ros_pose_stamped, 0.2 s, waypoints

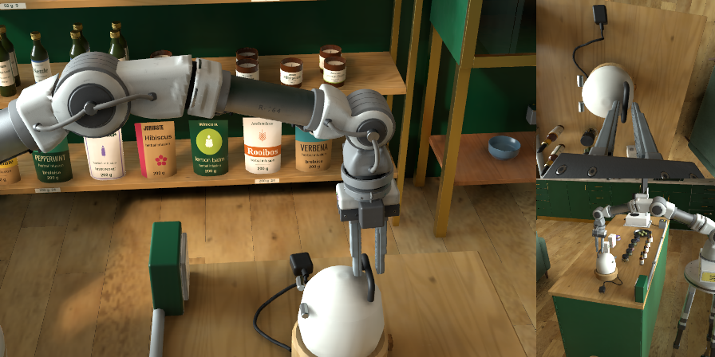R 706 48 186, 7 0 -100, 100 0 7, 21. Camera 507 -811 910, 5 83 -55, 100 -7 -1
pose: {position: {x: 0.7056, y: 0.0485, z: 0.1863}, orientation: {x: 0.708, y: 0.705, z: 0.025, w: 0.027}}
gripper: {position: 0.0211}

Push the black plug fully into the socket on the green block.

pose: {position: {x: 0.7042, y: 0.0517, z: 0.2017}, orientation: {x: 0.709, y: 0.705, z: 0.026, w: 0.025}}
